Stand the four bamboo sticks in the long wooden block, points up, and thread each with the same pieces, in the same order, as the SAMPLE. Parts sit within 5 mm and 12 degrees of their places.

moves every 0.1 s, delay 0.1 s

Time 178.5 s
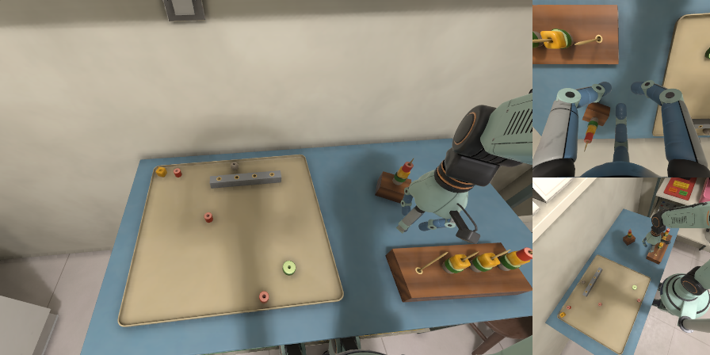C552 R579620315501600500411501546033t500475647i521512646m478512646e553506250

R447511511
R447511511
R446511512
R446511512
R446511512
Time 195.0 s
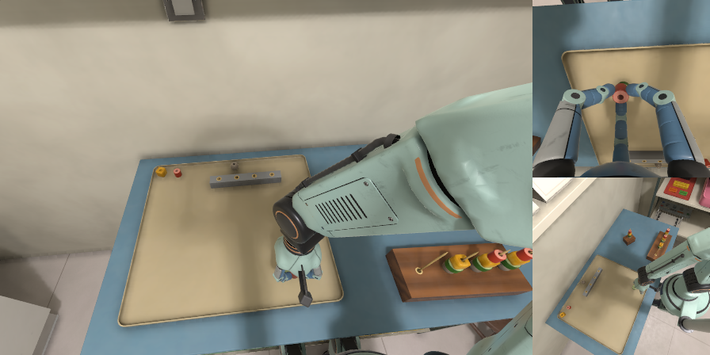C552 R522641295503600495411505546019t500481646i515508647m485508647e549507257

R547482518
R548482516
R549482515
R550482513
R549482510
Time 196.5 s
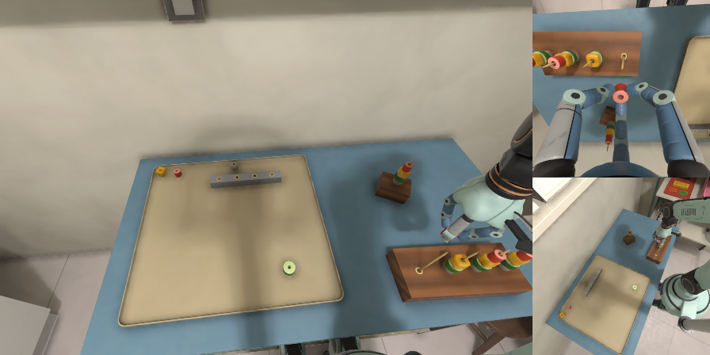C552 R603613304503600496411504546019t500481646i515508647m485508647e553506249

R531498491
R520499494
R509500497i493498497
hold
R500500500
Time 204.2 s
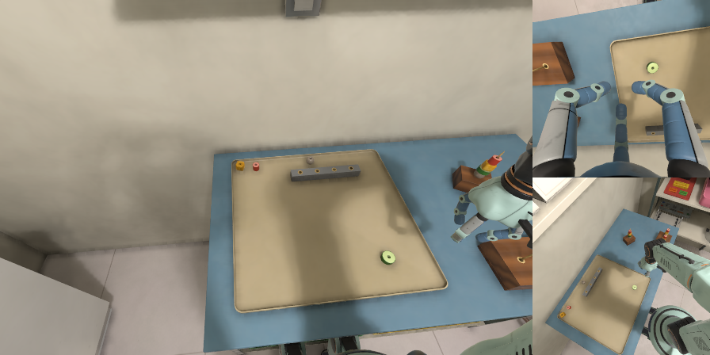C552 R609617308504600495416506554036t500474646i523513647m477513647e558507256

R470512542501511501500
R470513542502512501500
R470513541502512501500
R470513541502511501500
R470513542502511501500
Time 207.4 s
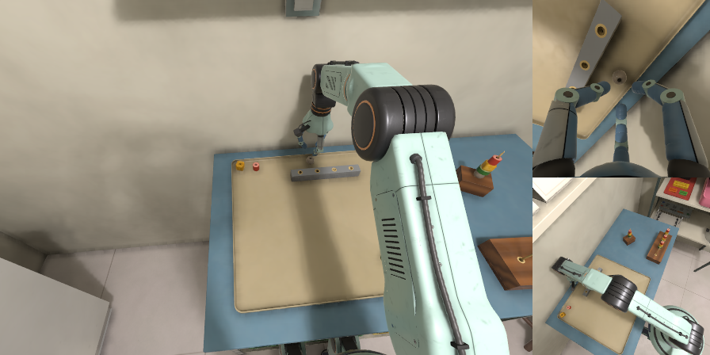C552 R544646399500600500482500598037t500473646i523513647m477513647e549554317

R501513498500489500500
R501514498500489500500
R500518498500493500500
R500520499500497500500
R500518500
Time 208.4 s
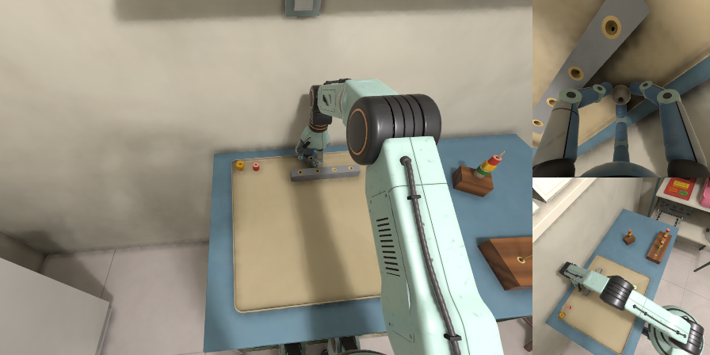C552 R544659398500600500465500594028t500477646i519511647m481511647e549559319

Rt500503499i495497498m505497498
Rt500503498i494496497m507496497
R500499500
R500494500
R500487500i494498498m505497498
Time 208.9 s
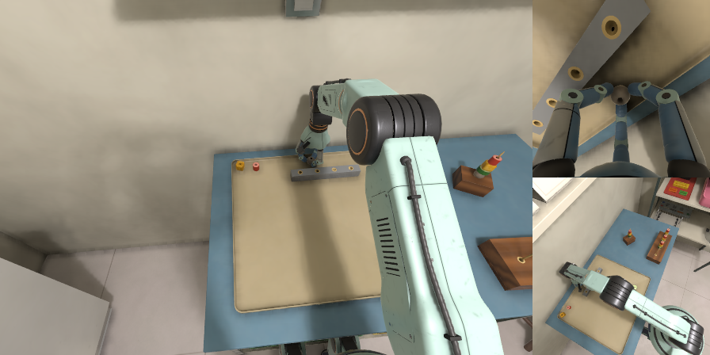C552 R544659397500600500465500594025t500478646i518509646m483510647e549559319

R502481499
R505476497500499500500
R511475492500498500500
R518477487500497500500
R529480479500495500500
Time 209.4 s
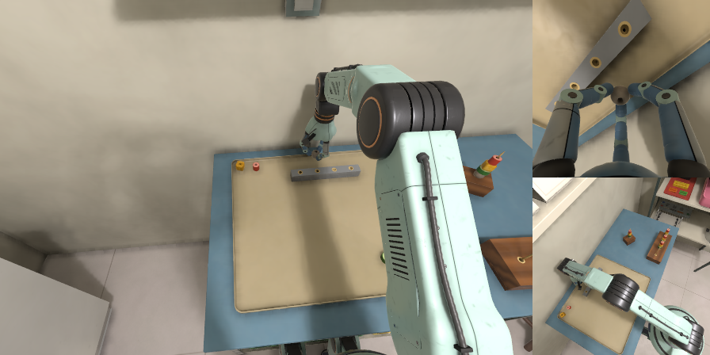C552 R548648395500600500463500593025t500478646i517510646m483510647e550552316

R537484473499493500500
R541487470499493500500
R542488469499493500500
R542488470500493499500
R542488470500493499500
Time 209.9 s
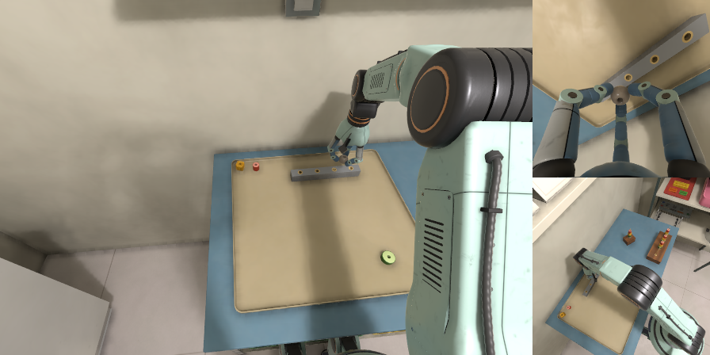C552 R570639378500600501451499587025t500478646i517510646m483510647e560534303

R542488469499493500500
R541488470499493500500
R542488470499493500500
R542488470499493499500
R541488470499493499500
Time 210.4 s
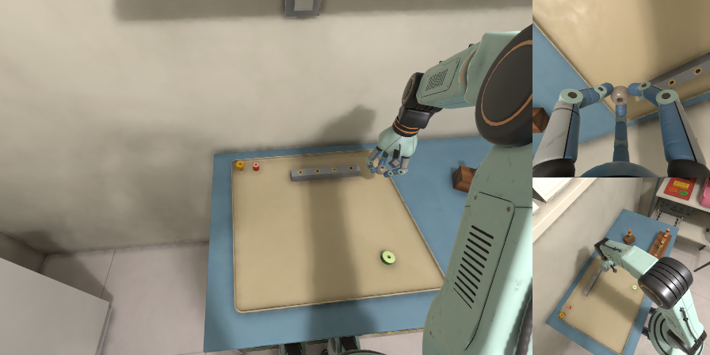C552 R593633362500600500439499579025t500478646i517510646m483510647e568525292

R541488471500493500500
R541488470500493500500
R541488470499493499500
R541488471499493499500
R541489471499493500500
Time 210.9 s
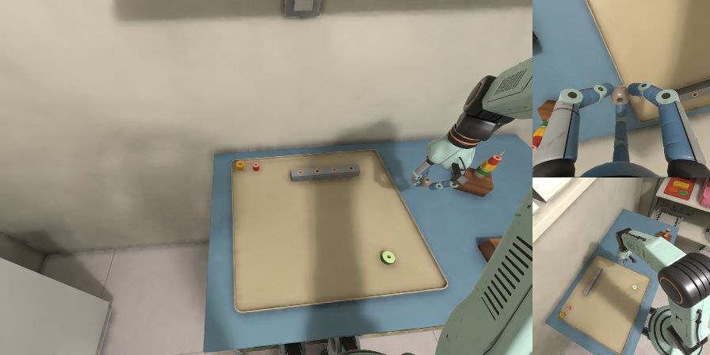C552 R616626345500600500429499570025t500478646i517510646m483510647e574520282

R541488470499494500500
R542488470500494499500
R542488470500493499500i495497498m506498497
R542489470499493499500
R542489470499493500500
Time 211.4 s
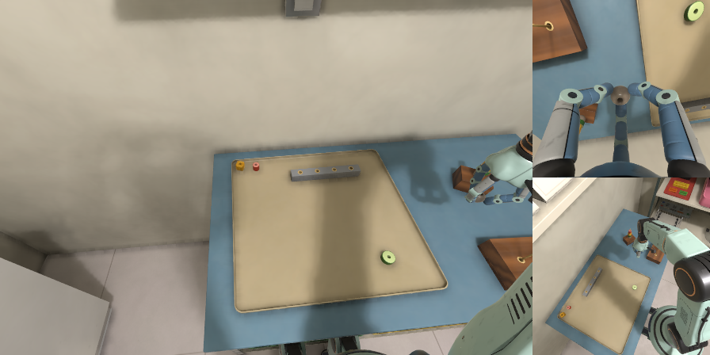C552 R636620330500600501421499562025t500478646i517510646m483510646e579518277

R541489470500493500500
R542488470500493499500
R542488470499493499500
R538489473499493499500
R534491476500494500500
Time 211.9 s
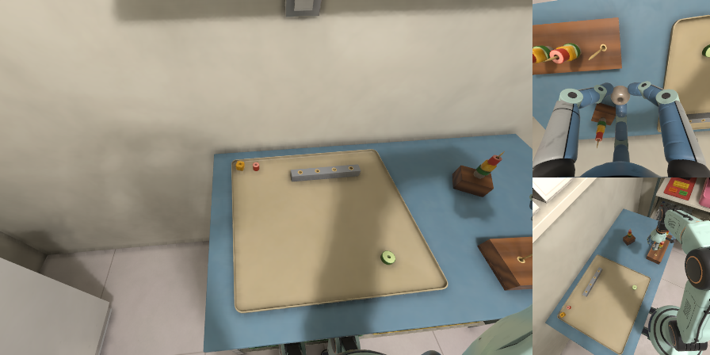C552 R659614314500600500414500551025t500478646i518509646m483510646e588519273

R524493482500496500500
R514496489
R506498496499499499500
hold
hold
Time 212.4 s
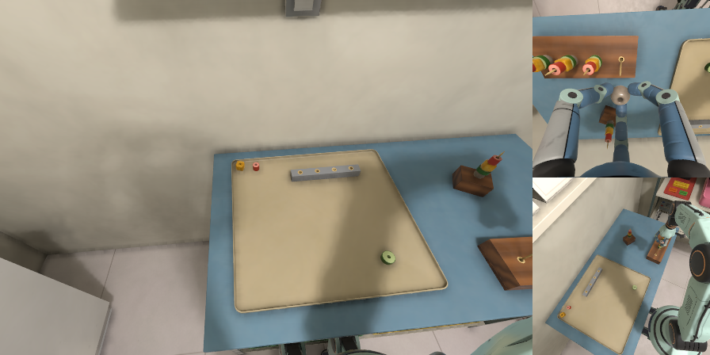C552 R668611307500600500411500546025t500478646i518509646m483510646e594521270

hold
hold
Rm505497498
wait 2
R500506497
R500512494
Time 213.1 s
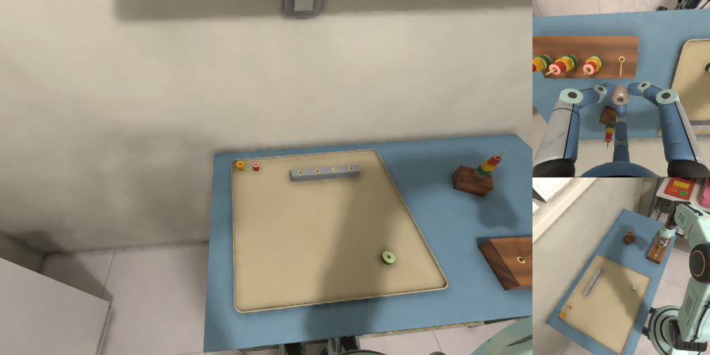C552 R668612307500600500411500546025t500478646i518509646m483510646e594521270

R500515493
R501516493
R500515496
R500513498
R500517499
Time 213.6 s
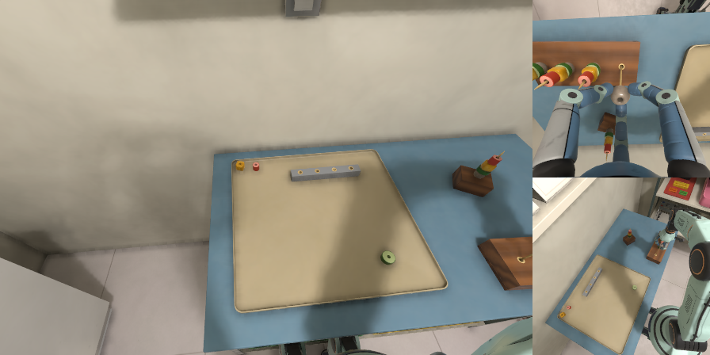C552 R668620304500600500411500546025t500478646i518509646m483510646e596522271

R499525499
R499532500
R499537499
R499537499
R499534499t500502499i495499498m503498499
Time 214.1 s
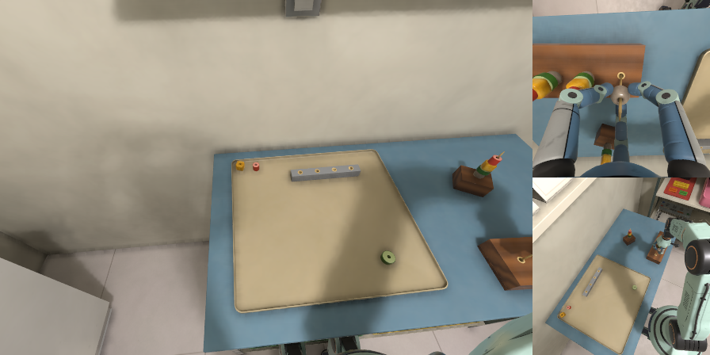C552 R668638303500600500411500546025t500478646i518509646m483510646e602527274

R499525499t500501500i498499500m501499500
R499515499t500499500i501500500m499501500
R500507500t500497500i503501500m498502500
R500502500t500496500i504502500m497502500
hold
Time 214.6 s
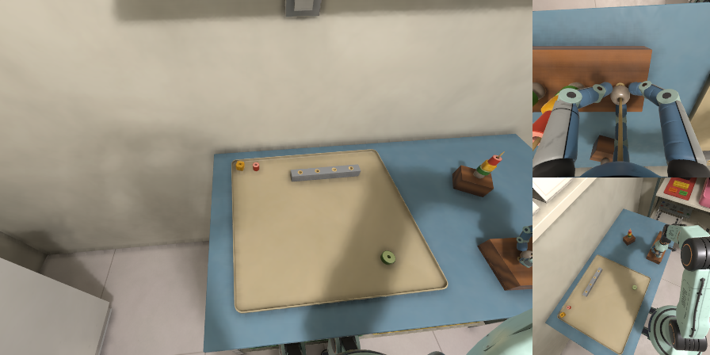C552 R668646303500600500411500546029t500476646i519510647m481511647e604530276

Ri503502500m497502500
Ri502502500
R500499500m498501500
R500493500
R500485500
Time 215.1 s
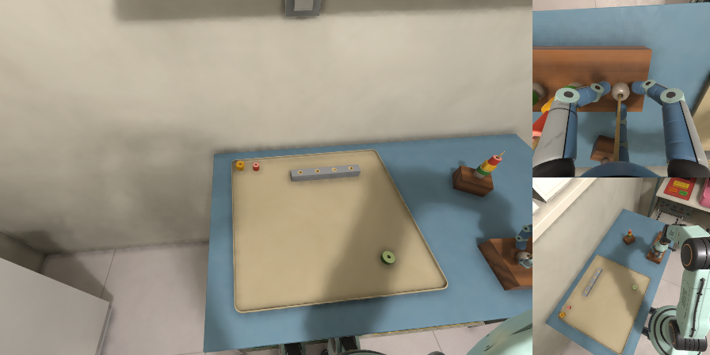C552 R667644303500600500411500546036t500474647i523513647m478513647e604530276

R500473500
R501463500
R500457500
R499456501t500496500i503502500m497502500
R494460501
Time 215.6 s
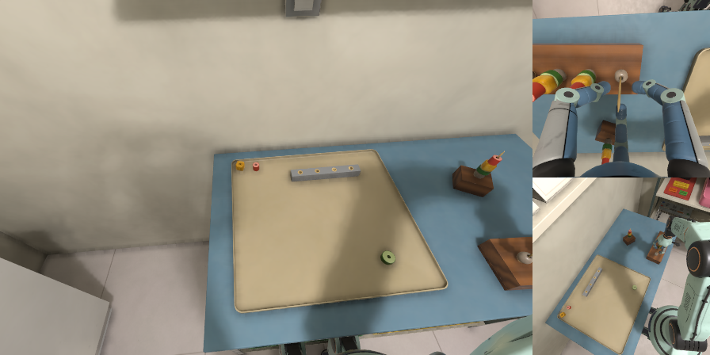C552 R667625303500600500411500546038t500473647i523513647m477513647e597523271

R486466501m497502500
R474481502
R463496502
R454508503
R449515503
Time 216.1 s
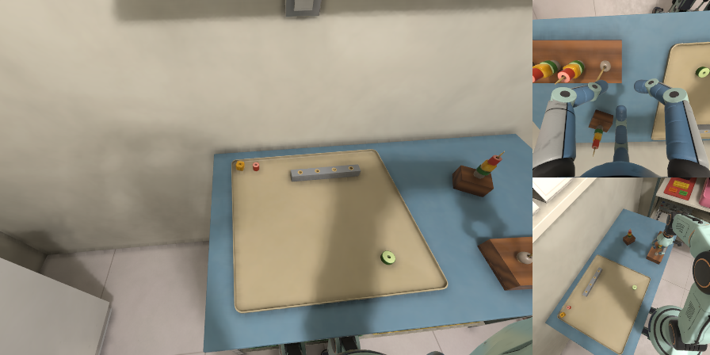C552 R654616304501600500411501546044t500470647i526515647m474515647e586517268

R448520503
R449522503
R449523503
R450522503
R449523503
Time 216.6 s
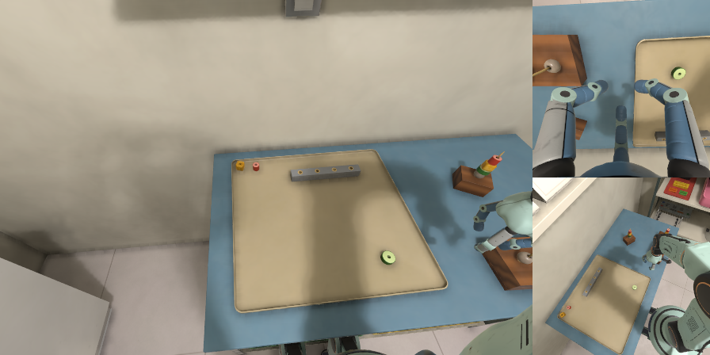C552 R623629306501600499411501546044t500470647i526515647m474515647e570511265

R450522503
R449523503
R451522503
R454521502
R458519502
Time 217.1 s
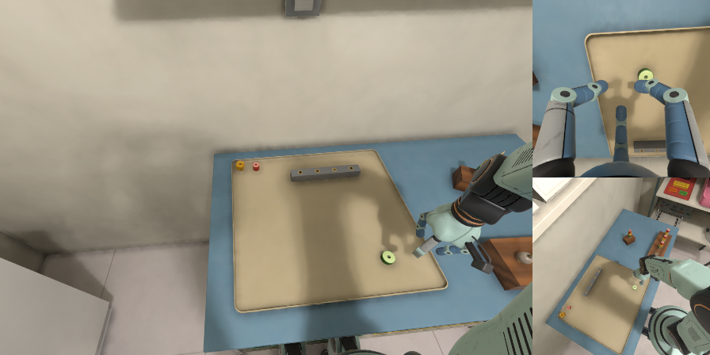C552 R596641308501600499411501546044t500470647i526515647m474515647e563510266

R470513502
R482508502
R492504501
hold
R500500500
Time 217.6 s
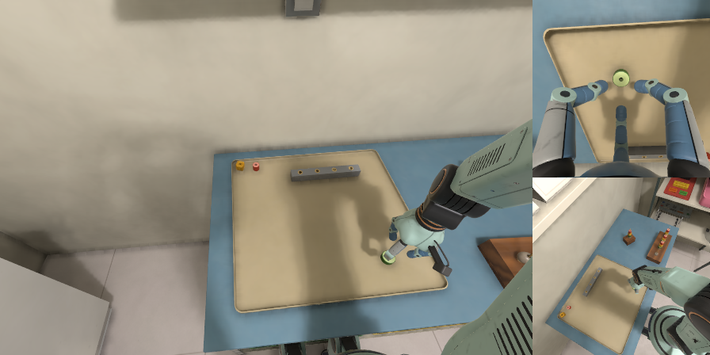C552 R587646309500600500411500546044t500470647i526515647m474515647e562511268

hold
hold
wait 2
R500506500
R501514500
R501523500
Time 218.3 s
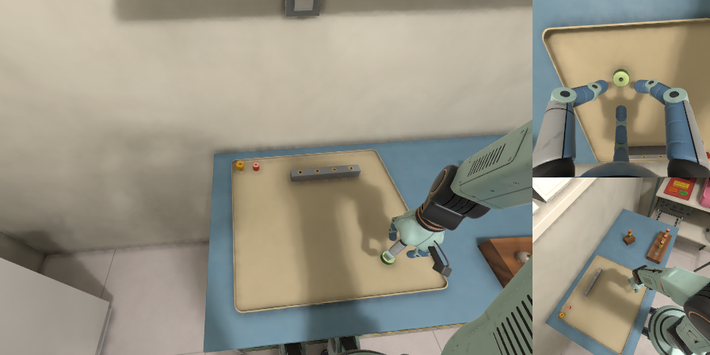C552 R587647309500600500411500546044t500470647i526515647m474515647e562511269

R501529500
R500526500
R500518499t500506500i495497500m505497500
R500510499t500511500
R500505499t500507500
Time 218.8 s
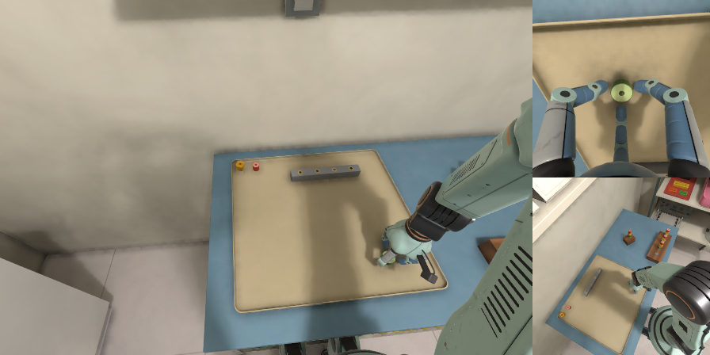C552 R587659309500600500411500546043t500471647i525515647m475515647e567517280

R500502500t500505500i495497500m505497500
Rt500501500i498499500m503498500
Rt500504499i496497498m505497498
Ri496498498
R500499500
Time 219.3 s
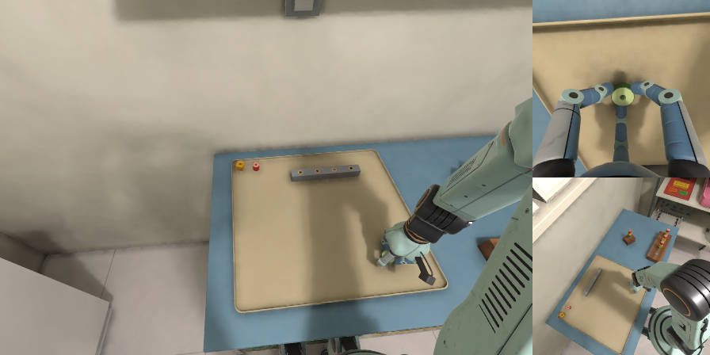C552 R587661309500600500411500546030t500479647i521512647m480512647e568518281

R500494500
R501489500
R505483500
R511478500
R519475500
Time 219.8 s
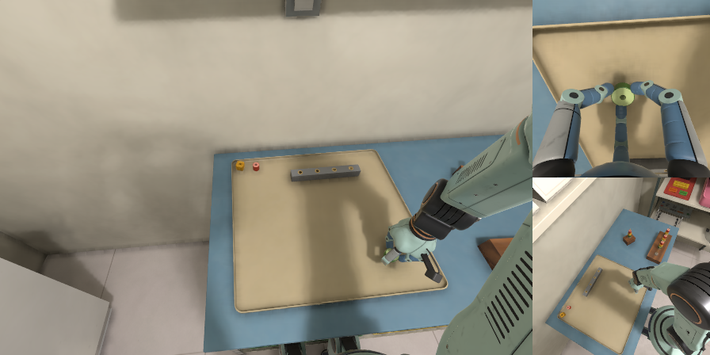C552 R589655308500600500411500546029t500479647i521512647m480512647e566516277

R528475500
R537475500
R542476499t500503498i495497498
R545476499t500504498m505498498
R546476500
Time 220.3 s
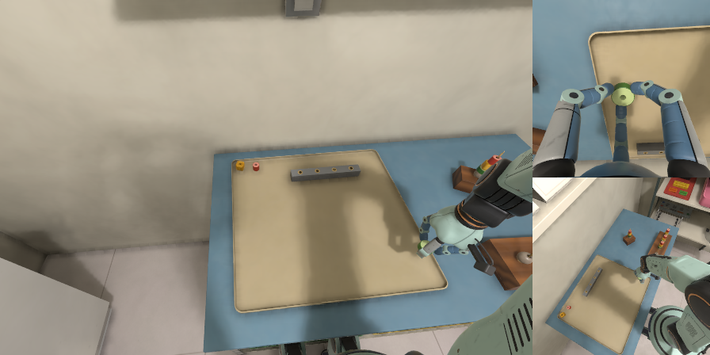C552 R607641308499600500411499546029t500479646i521512647m480512647e567512269

R546476500
R545476499
R545476499
R545476500
R546476500
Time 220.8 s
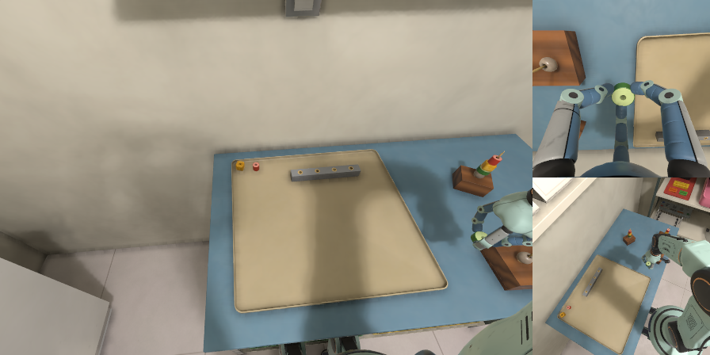C552 R635626307500600500411500546029t500479646i521512647m480512646e576513268

R545476499
R546477499
R546480500
R545483500
R538487499
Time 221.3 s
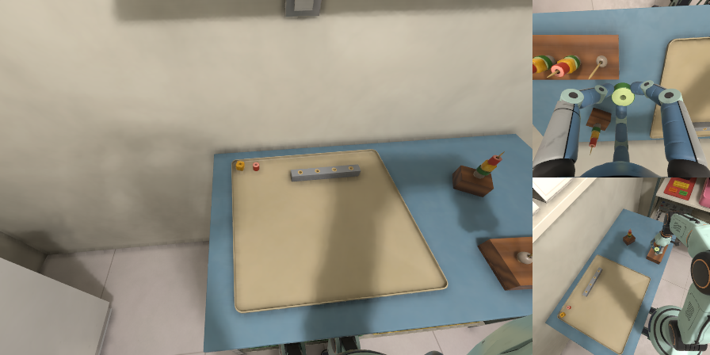C552 R657615307500600500411500546029t500479646i521512647m480512646e586517269

R528492499
R517495499
R508498500
hold
hold
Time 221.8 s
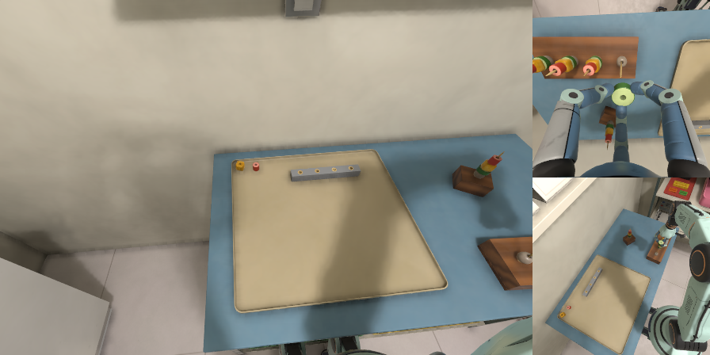C552 R668611306500600500411500546029t500479646i521512647m480512646e594521270

hold
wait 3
R500505498
R501510495
R502515493
R502516493
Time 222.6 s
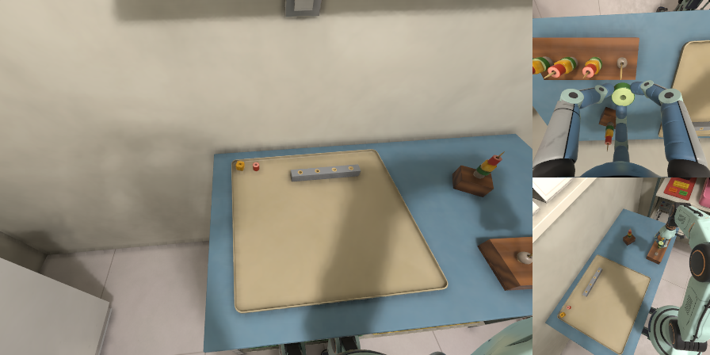C552 R668614305500600500411500546029t500479646i521512647m480512646e595522270

R501515495
R501513498i494498498m504497498
R500514499
R499519499
R499527499t500503499i495498498m504498499
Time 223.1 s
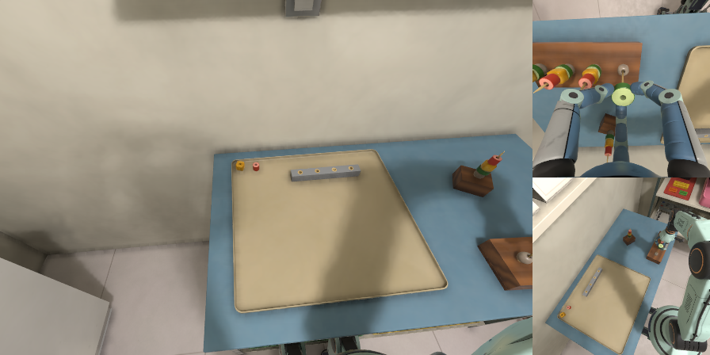C552 R669623303500600500411500546029t500479646i520512647m479511646e598523271

R499533499t500502499i496498498m503499499
R499533499
R499530499i497498499m503499499
R499523499t500501500i499499500m501500500
R500515500t500499500i501501500m499500500
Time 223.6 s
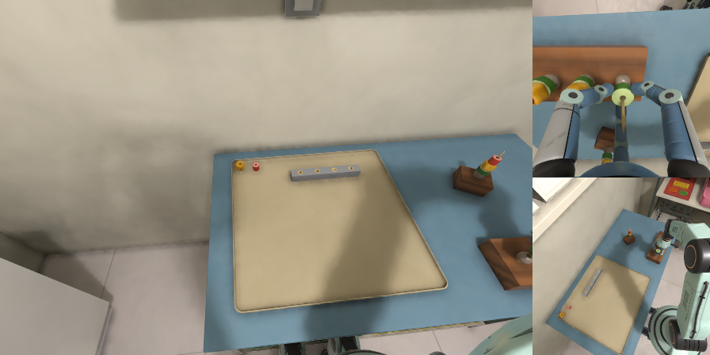C552 R669638303500600500411500546030t500479646i520512646m479512647e602528274

R500507500t500497500i503502500m497501500
Rt500495500i504503500m496502500
Rt500492500i506503500m495504500
Ri504502500m497503500
hold
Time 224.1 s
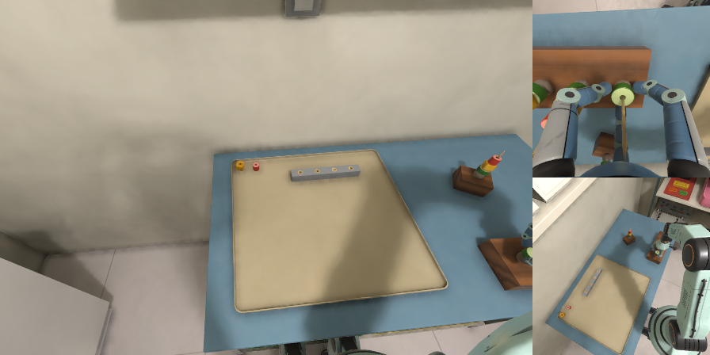C552 R668642303500600500411500546041t500473646i525515647m474514647e604529275

R500499500
R500493500
R500486500i500499500
R500474500
R501463501
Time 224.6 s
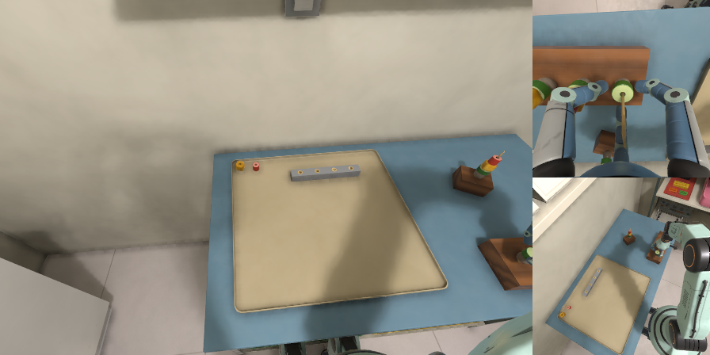C552 R668639303500600500411500546045t500470646i526516647m474515647e602528274

R500457501
R497458501i499500500m501499500
R490465505t500503499i495497498m506497498
R481474509500501501500t500499500i499500500m501499500
R468487515t500503500i496498499m504497499
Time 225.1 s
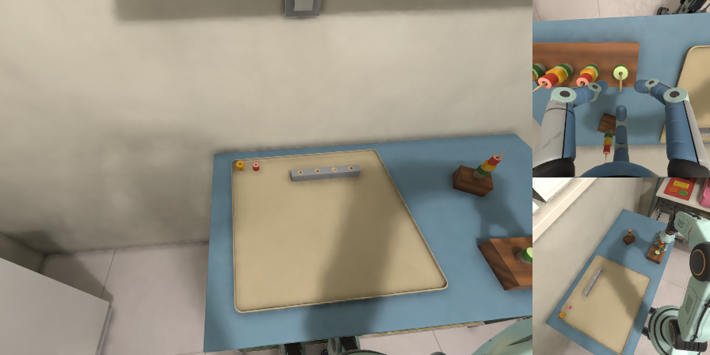C552 R665617304500600500411500546040t500471646i524514646m476514646e592520270

R458498520500501500500t500498501i502501501m499500501
R453505522500501500500t500503500i497498499m504498499
R451507523500501501500t500500501i501501501m498501501
R451508523500502501500
R451508523t500499500i502501501
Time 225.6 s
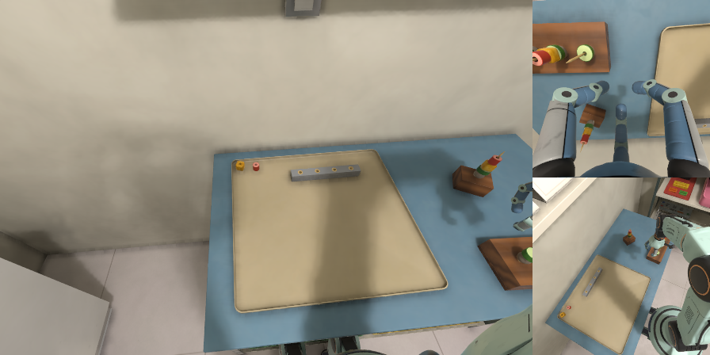C552 R644617314500600500412500548037t500472646i523513646m478513646e580515270

R451508523501501500500
R450508523501501500500
R451507522500502501500
R452508523
R452508523500501501500
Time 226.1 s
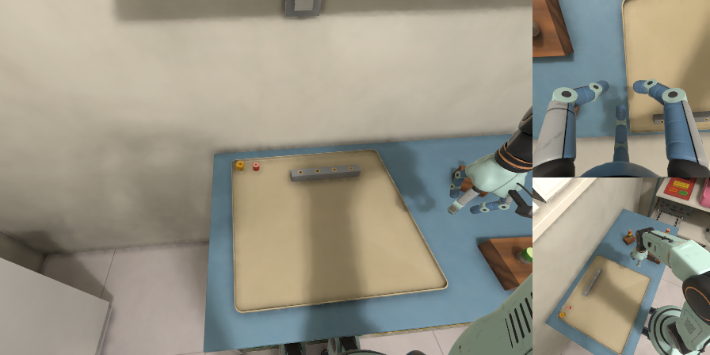C552 R618621327501600500414501550041t500471646i525514647m476514647e569513271

R452508523501501501500
R451508523501502501500
R450508523
R451508523500501501500
R452508523500501501500
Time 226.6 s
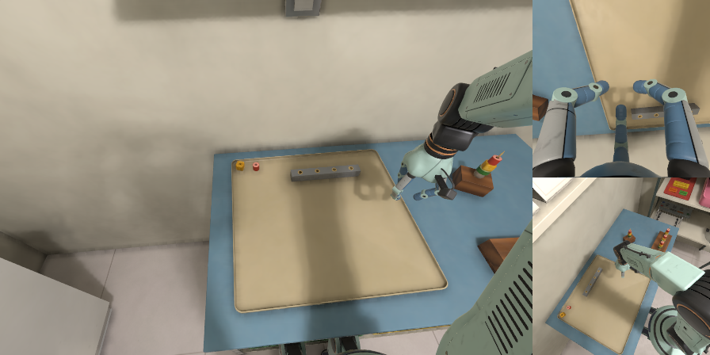C552 R588626341501600500415501553041t500471646i525514647m476514647e561514275

R451508524
R451508524501501501500
R451508523501502501500
R452509523
R452509523500501501500
